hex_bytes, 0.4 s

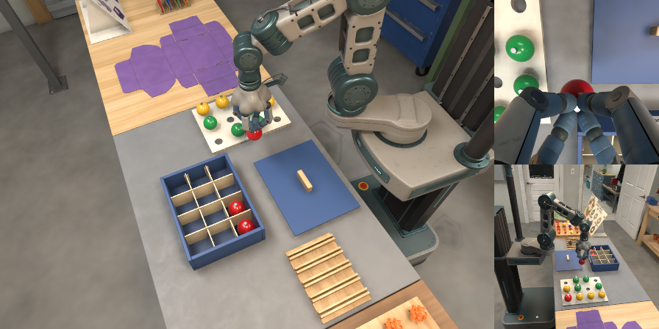R -32 775 690, 0 100 0, -37 0 -93, 7, tips 0 -13 157, 13 0 157, 0 13 157, -12 0 157. Base. Camera 931, -5 82 57, 100 7 0

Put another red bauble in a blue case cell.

774CDB802800800800FFF800800800800800800800800800800800800800800800
